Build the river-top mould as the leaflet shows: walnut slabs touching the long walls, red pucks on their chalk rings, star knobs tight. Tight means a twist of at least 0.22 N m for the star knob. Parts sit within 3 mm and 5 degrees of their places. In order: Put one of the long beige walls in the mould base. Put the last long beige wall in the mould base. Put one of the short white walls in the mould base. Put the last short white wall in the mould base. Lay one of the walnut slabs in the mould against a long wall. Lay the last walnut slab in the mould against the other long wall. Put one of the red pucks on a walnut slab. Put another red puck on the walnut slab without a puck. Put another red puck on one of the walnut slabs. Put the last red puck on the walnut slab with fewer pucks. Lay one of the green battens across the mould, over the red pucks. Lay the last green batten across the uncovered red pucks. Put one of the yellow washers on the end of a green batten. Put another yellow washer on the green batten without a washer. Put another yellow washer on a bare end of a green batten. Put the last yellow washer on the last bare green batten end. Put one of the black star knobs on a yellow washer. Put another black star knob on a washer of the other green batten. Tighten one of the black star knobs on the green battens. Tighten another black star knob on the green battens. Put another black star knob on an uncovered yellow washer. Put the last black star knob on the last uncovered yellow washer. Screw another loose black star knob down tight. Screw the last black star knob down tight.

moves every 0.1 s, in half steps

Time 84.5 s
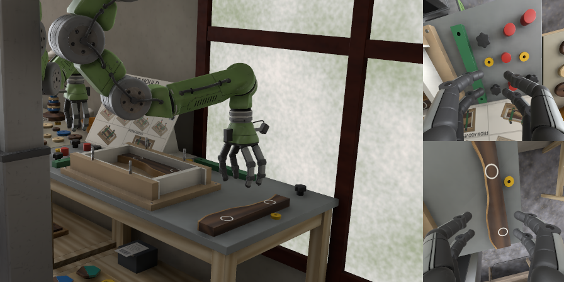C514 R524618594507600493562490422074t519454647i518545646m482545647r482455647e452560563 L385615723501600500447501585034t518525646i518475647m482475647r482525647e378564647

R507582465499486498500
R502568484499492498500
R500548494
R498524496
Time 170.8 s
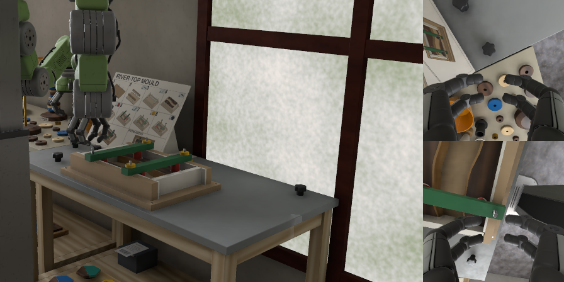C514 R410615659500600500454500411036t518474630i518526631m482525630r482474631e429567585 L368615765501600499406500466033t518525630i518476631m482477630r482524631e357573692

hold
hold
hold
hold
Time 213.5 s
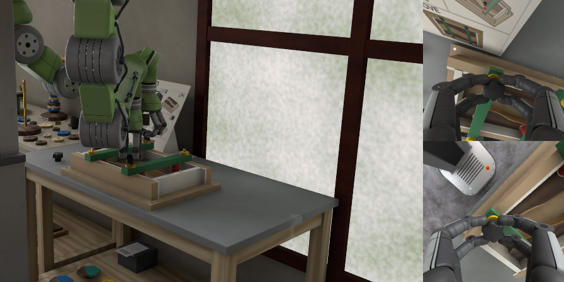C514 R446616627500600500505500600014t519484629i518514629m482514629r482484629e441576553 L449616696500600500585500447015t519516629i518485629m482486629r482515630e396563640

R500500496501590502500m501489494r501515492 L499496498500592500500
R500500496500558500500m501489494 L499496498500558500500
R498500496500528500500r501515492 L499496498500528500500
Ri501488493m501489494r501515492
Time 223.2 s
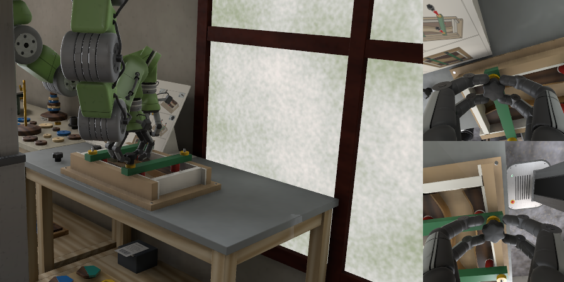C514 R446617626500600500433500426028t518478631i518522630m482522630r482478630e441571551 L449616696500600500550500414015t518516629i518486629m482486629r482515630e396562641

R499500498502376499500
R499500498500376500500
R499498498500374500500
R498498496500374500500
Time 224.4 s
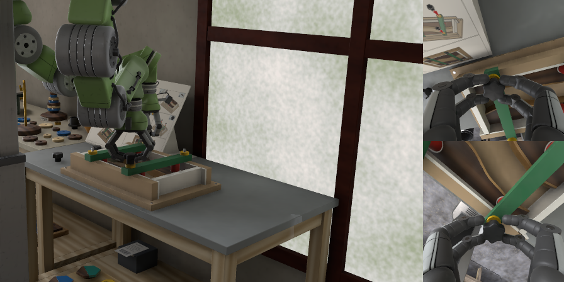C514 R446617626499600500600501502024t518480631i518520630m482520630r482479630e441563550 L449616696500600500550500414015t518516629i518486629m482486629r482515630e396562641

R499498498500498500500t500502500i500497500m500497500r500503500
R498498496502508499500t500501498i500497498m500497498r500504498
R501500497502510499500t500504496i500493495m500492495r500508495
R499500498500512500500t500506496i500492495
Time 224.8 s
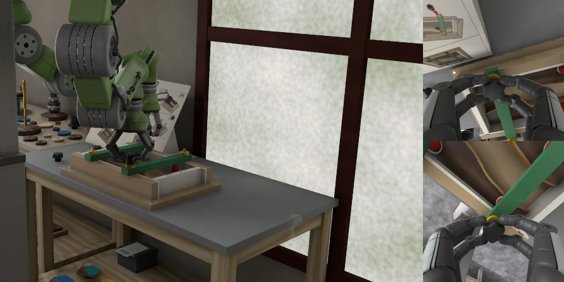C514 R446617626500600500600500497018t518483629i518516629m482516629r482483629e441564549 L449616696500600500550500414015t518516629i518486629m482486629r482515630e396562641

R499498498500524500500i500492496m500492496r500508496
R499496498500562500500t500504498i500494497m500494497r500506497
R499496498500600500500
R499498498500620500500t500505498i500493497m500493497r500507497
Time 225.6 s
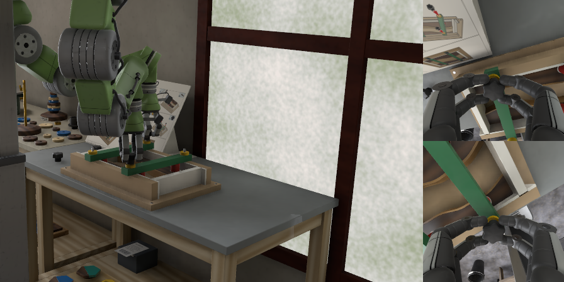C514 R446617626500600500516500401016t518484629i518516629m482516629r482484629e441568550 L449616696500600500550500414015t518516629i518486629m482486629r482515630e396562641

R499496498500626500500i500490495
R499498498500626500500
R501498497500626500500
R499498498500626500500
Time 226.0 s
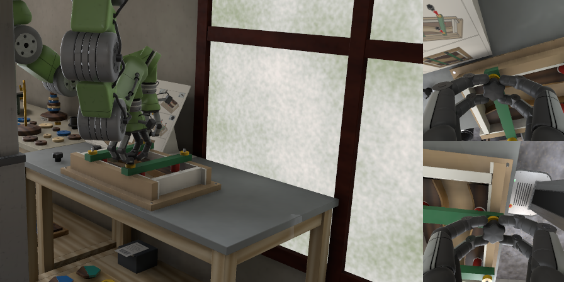C514 R446617626500600500433500426016t518484629i518516629m482516629r482484629e441571551 L449616696500600500550500414015t518516629i518486629m482486629r482515630e396562640

R499498498500626500500
R499498498500626500500
R499498498500626500500
R499498498502626499500
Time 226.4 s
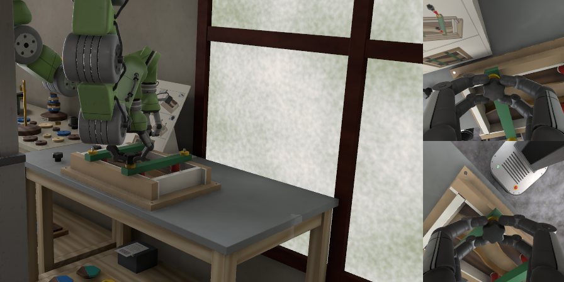C514 R446617626500600500400501505016t518484629i518516629m482516629r482485629e441574552 L449616696500600500550500414015t518516629i518486629m482486629r482515630e396562641

R499498498502626499500
R499498498500626500500
R499498498501624502500
R499498498501626502500
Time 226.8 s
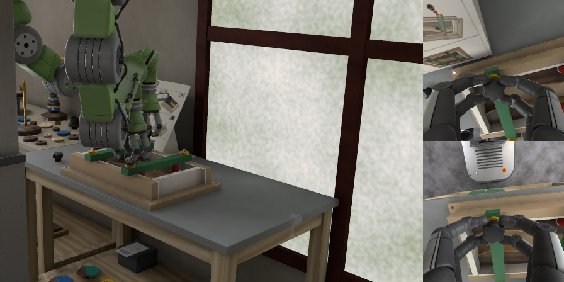C514 R446617626500600500440500580016t518484629i518516629m482516629r482484629e441576552 L449616696500600500550500414015t518516629i518486629m482486629r482515630e396562641

R499498498500626500500
R499498498500626500500
R499498498502626499500
R499498498502626499500
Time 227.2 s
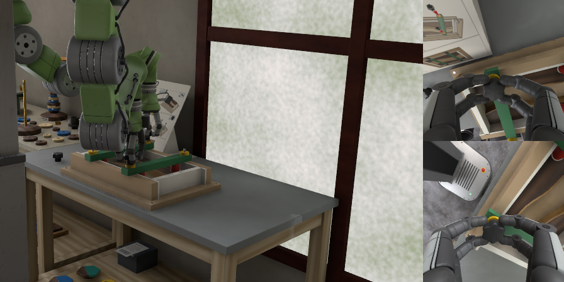C514 R446617626500600500525500597016t518484629i518516629m482515629r482484629e441577553 L449616696500600500550500414015t518516629i518486629m482486629r482515630e396562641

R499498498500620500500
R499498498500590500500
R499498498500558500500
R499498498500528500500t500505497i500492497m500492497r500508496
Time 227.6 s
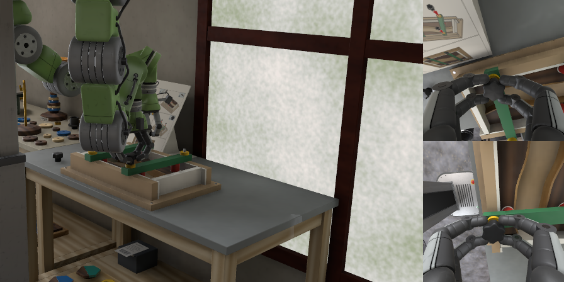C514 R446617626500600499574501568016t518484629i518516629m482515629r482484629e441578553 L449616696500600500550500414015t518516629i518486629m482486629r482515630e396562641

Rt500504498i500495498m500495498r500505498
hold
Rm500494497r500506497
Rt500503498i500496498m500495498r500505498
R499498498500498500500t500501499i500498499m500498499r500502499
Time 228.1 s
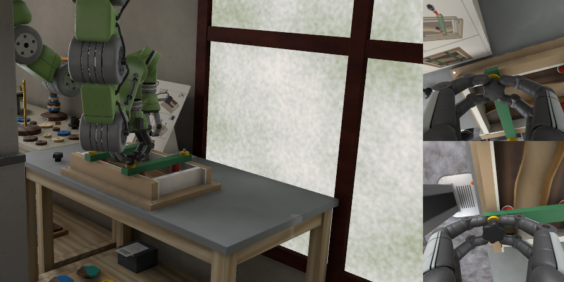C514 R446617626500600499575501567017t518483629i518516629m482516629r482484629e441578553 L449616696500600500550500414015t518516629i518486629m482486629r482515630e396562641

R499498498500494500500t500499500i500501500m500501500r500499500
R499498498500492500500t500499500m500501500r500499500
R499498498500490500500t500498500i500502500m500502500r500499500
R498500496500486500500t500498500i500502500m500503500r500498500
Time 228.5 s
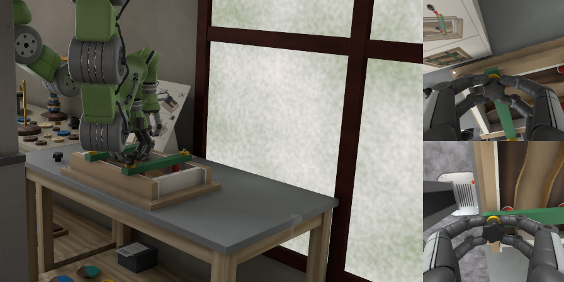C514 R446617626500600499570501571021t518481629i518518629m482518629r482482630e441578553 L449616696500600500550500414015t518516629i518486629m482486629r482515630e396562641

R498500496500472500500t500497500i500503500m500503500r500497500
R499500498500436500500t500497500m500503500
R499498498500398500500t500498500r500499500
R499498498500380500500
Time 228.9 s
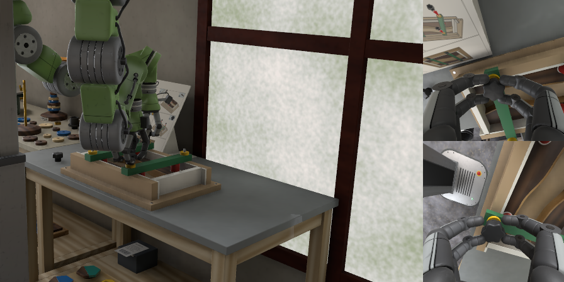C514 R446617626500600499525501597026t518478629i518521630m482521629r482479630e441578553 L449616696500600500550500414015t518516629i518486629m482486629r482515630e396562641

R498498496500376500500t500500501i500501501m500501501r500499501
R501500497500374500500
R501500497500374500500
R499498498500374500500
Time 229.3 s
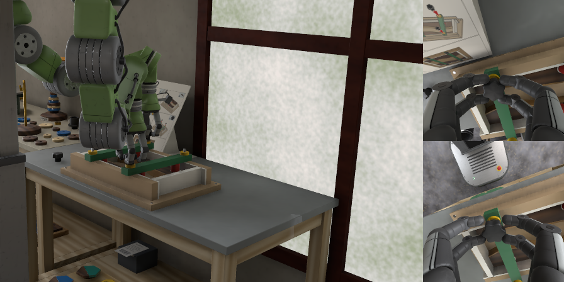C514 R446617626500600499442501581027t518478630i518521630m482522630r482479631e441576552 L449616696500600500550500414015t518516629i518486629m482486629r482515630e396562641

R498498496500374500500
R499498498500374500500
R499500498500376500500i500501500e500484496 Le501500502
R499500498500376500500
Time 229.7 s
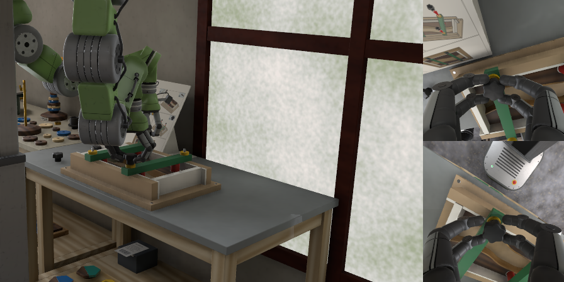C514 R446617626500600500400500506028t518478630i518522630m482522630r482479631e441574552 L449616696500600500550500414015t518516629i518486630m482486629r482515630e396562641

R499498498500374500500
R498498496500374500500
R499498498502376499500
R499500498502374499500
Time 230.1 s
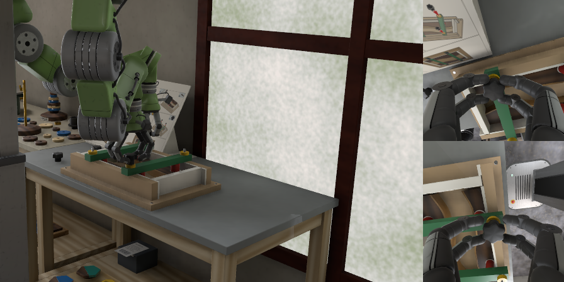C514 R446617626500600500432500426028t518478630i518522630m482522630r482479631e441571551 L449616696500600500550500414015t518516629i518486629m482486629r482515630e396562641

R499500498500374500500
R499498498500374500500
R499498498500374500500
R498498496500376500500
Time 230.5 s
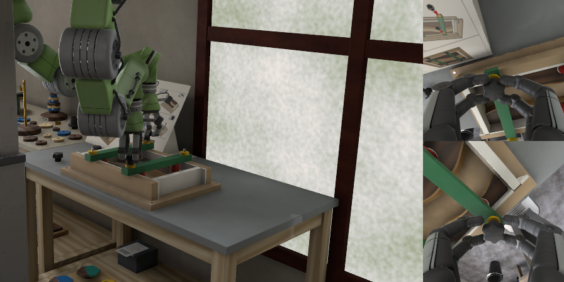C514 R446617626500600500515500401028t518478630i518522630m482522630r482479631e441569550 L449616696500600500550500414015t518516629i518486629m482486629r482515630e396562641

R498498496500376500500
R499498498500374500500
R499500498500374500500
R499500498500376500500
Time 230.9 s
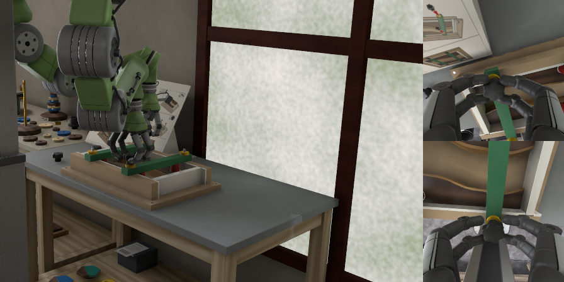C514 R446617626500600499586500449028t518478630i518522630m482522630r482479631e441566550 L449616696500600500550500414015t518516629i518486629m482486629r482515630e396562641

R499498498502382499500
R499498498502410499500
R499498498500446500500t500503500i500497500m500497500r500503500
Rt500508500i500492500m500492500r500508500
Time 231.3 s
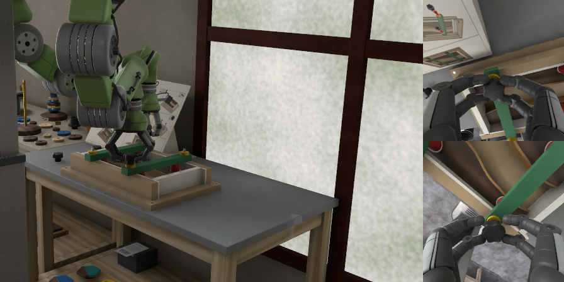C514 R446617626500600500600500501025t518480630i518521630m482520630r482480631e441564550 L449616696500600500550500414015t518516629i518486630m482486629r482515630e396562641

R499498498500498500500t500502500i500496500m500497500r500503500
R501500497500508500500t501502499i500496498m500496498r500504498
R501500497500510500500t501505496i500492495m500491494r500509494
R499500498500514500500t500509495i500487493m500486492r500514492
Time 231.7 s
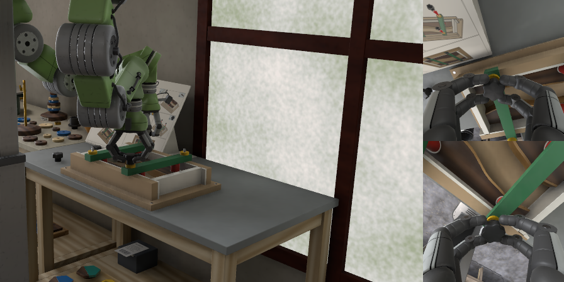C514 R446618626500600499600500497017t519483629i518516629m482516629r482484629e441564550 L449616696500600500550500414015t518516629i518486629m482486629r482515630e396562641

R499498498502524499500i500489494m500488494
R499496498502560499500m500490495
R499496498500598500500r500511494 Li499512493m499511494r499486492
R499496498500620500500
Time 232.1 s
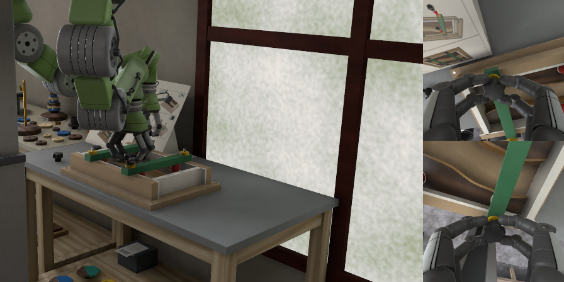C514 R446618626500600500586500450015t518484629i518515629m482515629r482485629e441565550 L449616696500600500550500414015t518516629i518486629m482486629r482515630e396562641

R499498498502626499500
R499498498502626499500 Lt501494497i499512493m499511494r499486492
R499496498501626502500 Li499512493m499511494r499486492
R499496498501626502500 Li499512493m499511494r499486492
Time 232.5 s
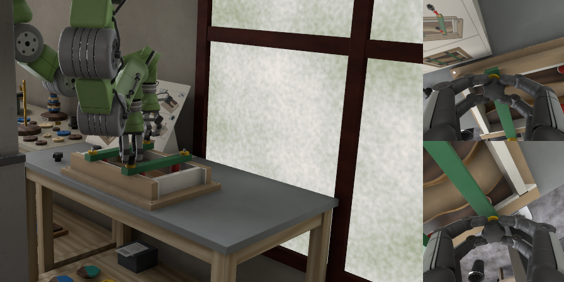C514 R446618626499600500515500401015t518484629i518515629m482515629r482485629e441568550 L449616696500600500550500414014t519516629i518486629m482486629r482515630e396562641

R499498498500626500500 Lt500495497i499512493m499511494r499486492
R499498498500626500500 Li499512493m499511494r499486492
R499496498500626500500 Li499512493m499511494r499486492
R499498498500626500500
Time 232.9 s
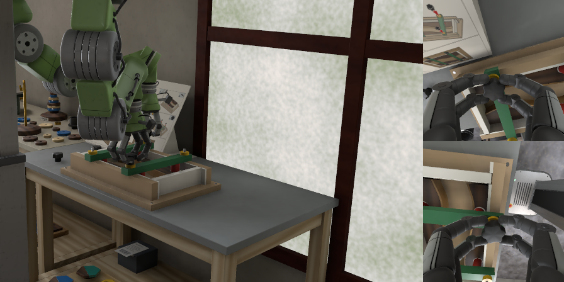C514 R446618626500600500433500426015t518484629i518515629m482516629r482485629e441571550 L449616696500600500550500414014t519516629i518486629m482486629r482515630e396562641

R499498498500626500500
R499496498500626500500
R499498498500626500500
R499498498500626500500
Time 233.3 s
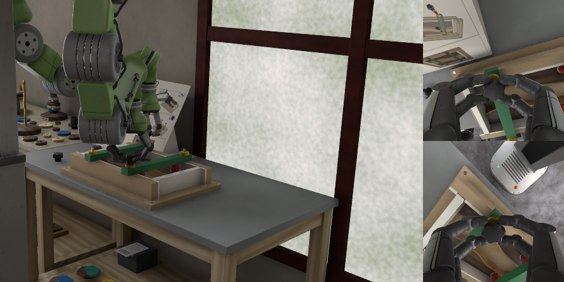C514 R446618626500600500400500506015t518484629i518515629m482515629r482485629e441573551 L449616696500600500550500414014t519516629i518486629m482486629r482515630e396562641

R499496498500626500500
R499498498500624500500
R501498497502624499500
R499498498502626499500
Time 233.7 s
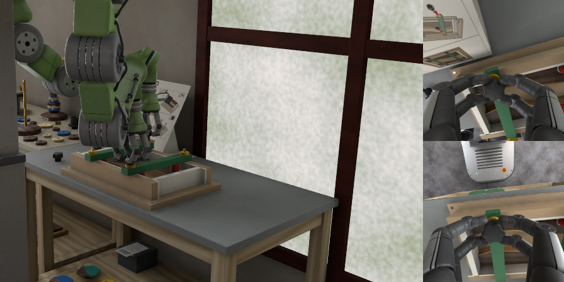C514 R446618626501600500441500581015t518484629i518515629m482516629r482485629e441575552 L449616696500600500550500414014t519516629i518486629m482486629r482515630e396562641

R499498498500626500500
R501498497501626502500
R501498497500626500500 Li499512493m499511494r499486492
R499498498500626500500 Li499512493m499511494r499486492
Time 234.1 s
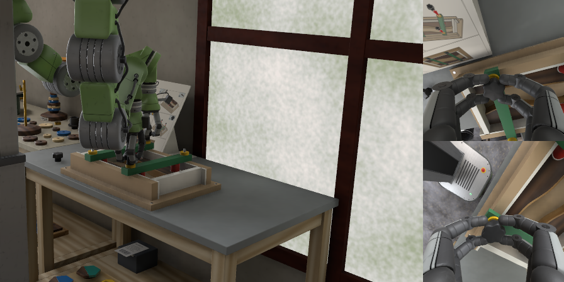C514 R446618626500600499525501597015t518484629i518515629m482515629r482485629e441577552 L449616696500600500550500414014t519516629i518486629m482486629r482515630e396562641

R499498498500620500500 Li499512494m499511494r499486492
R501498497502592499500 Li499512494m499511494r499486492
R499498498502558499500 Li499512493m499511494r499486492
R499498498500528500500 Li499512493m499511494r499486492
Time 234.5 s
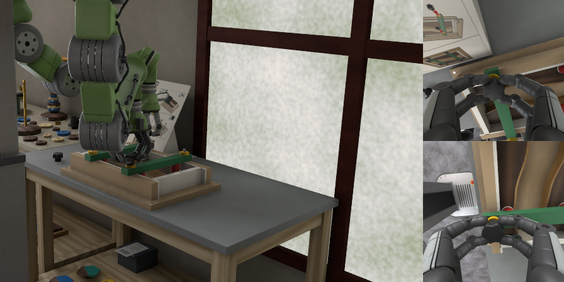C514 R446618626500600500574500567015t518484629i518515629m482516629r482485629e441577552 L449616696500600500550500414014t519516629i518486629m482486629r482515630e396562641

Li499512493m499511494r499486492
Li499512493m499511494r499486492
Li499512493m499511494r499486492
Rt500505497i500493497m500492497r500508496 Li499512493m499511494r499486492
R499496498500498500500t500502499i500497499m500497499r500503499 Li499512493m499511494r499486492
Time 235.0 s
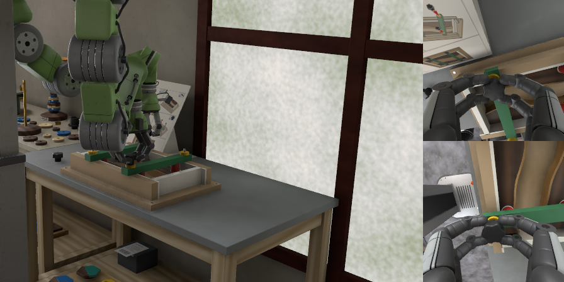C514 R446618626500600500575501566016t518484629i518515629m482516629r482484629e441577553 L449616696500600500550500414014t519516629i518486629m482486629r482515630e396562641

R499498498500494500500t500499500i500501500m500501500r500499500 Li499512493m499511494r499486492
R499498498500492500500t500499500 Li499512493m499511494r499486492
R498498496500490500500t500498499i500501499m500502499r500499499 Li499512493m499511494r499486492
R498498496500484500500t500498499i500502499r500499499 Li499512493m499511494r499486492
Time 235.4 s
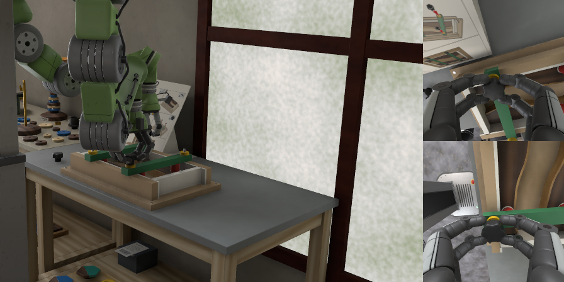C514 R446618626500600500571500571020t518481629i518518629m482518629r482482630e441577553 L449616696500600500550500414014t519516629i518486629m482486629r482515630e396562641

R499500498500472500500t500497500i500503500m500503500r500497500 Li499512493m499511494r499486492
R499500498500440500500m500503500
R501498497500406500500i500501500m500502500r500498500 Lt499495498
R499498498500388500500i500501500
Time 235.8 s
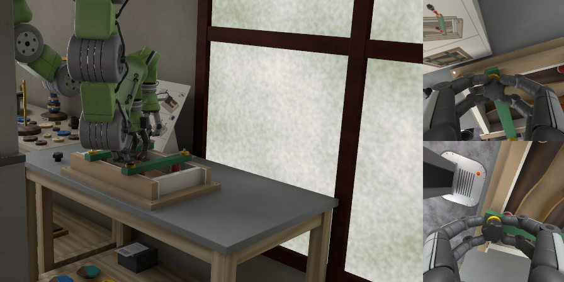C514 R446617626500600499529501596025t518479629i518520629m482521629r482479630e441577553 L449616696500600500550500414015t518516629i518486629m482486629r482515630e396562641

R499500498500384500500t500499501i500501501m500501502
R498500496500384500500i500502501r500499501
R498498496500384500500
R499498498500384500500i500501501
